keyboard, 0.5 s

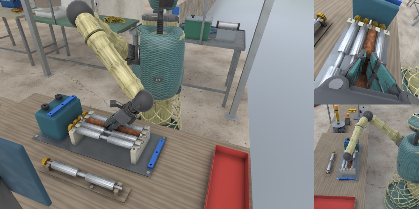R -188 611 691, -65 73 22, 33 0 94, 15. Base. Camera 703, 2 58 81, 100 -4 0

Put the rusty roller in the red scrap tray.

> r35 s1 x15
